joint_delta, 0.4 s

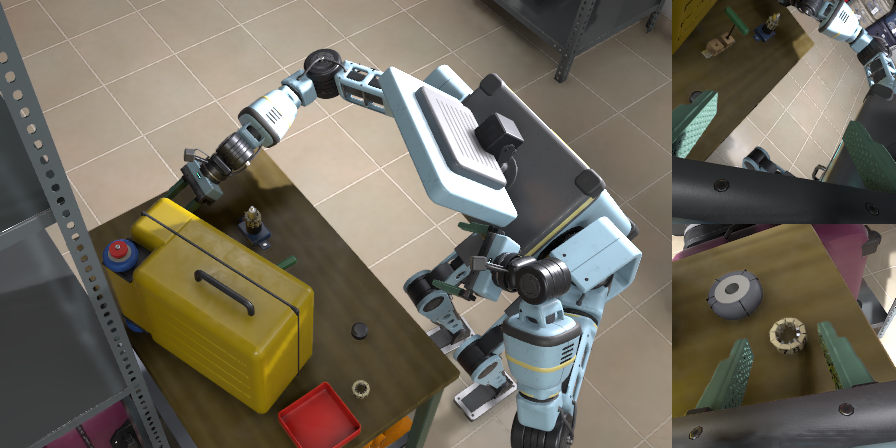R joints 91 71 -65 91 -137 30 43, 678 -494 46, 84 -2 -54, -2 -100 0, 57. L joints 111 37 -13 136 -70 92 54, 342 116 376, 20 -81 -55, -77 -47 42, 110. Torso joints 245. Base. Camera 1002 672 1630, -33 -48 -82, -85 53 4

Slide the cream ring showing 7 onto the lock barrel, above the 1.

R505468497455508490477500 B500500500
